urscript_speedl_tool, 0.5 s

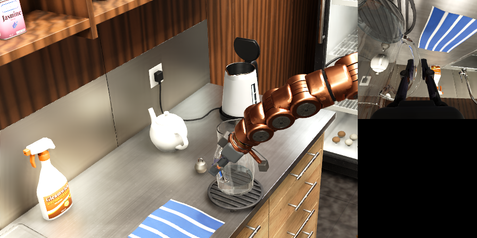R 43 820 1151, -51 81 30, -42 7 -91, 18. Camera 991, -4 49 87, 100 8 0

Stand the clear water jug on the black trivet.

speedl(in_tool([0.025, 0.001, 0.039, 0.03, -0.04, -0.02]), a=5)
rq_move(255)
